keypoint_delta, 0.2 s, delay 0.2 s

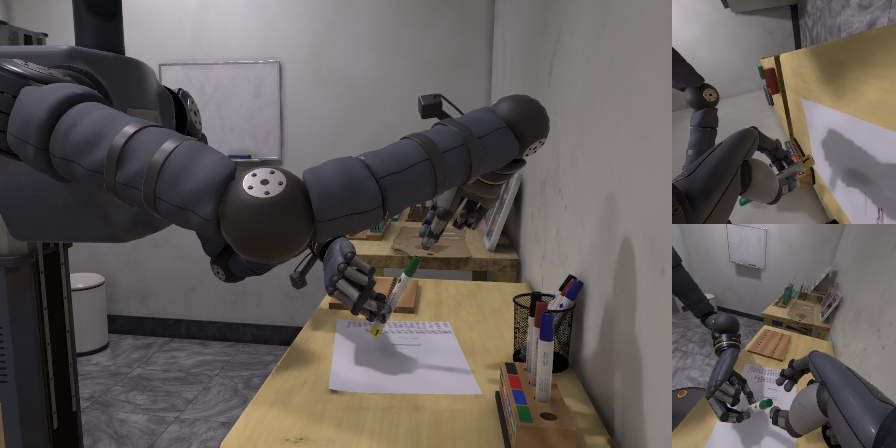R 136 151 803, -44 88 19, 24 -9 97, 28, tips 15 25 124, 24 68 126, 6 68 125, -10 40 66, -22 39 59. L 72 268 829, 81 47 -35, 39 1 92, 10, tips 15 -34 125, 25 -59 126, 6 -60 125, -10 -43 56, -22 -41 51. Base. Camera 354, 0 16 99, 100 0 0

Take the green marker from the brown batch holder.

R489518498501501501506499509t500500500r500500500l500500500 L500500500496500491504500509t505469486i496517493m499514493r500501500l501501501 B500500500
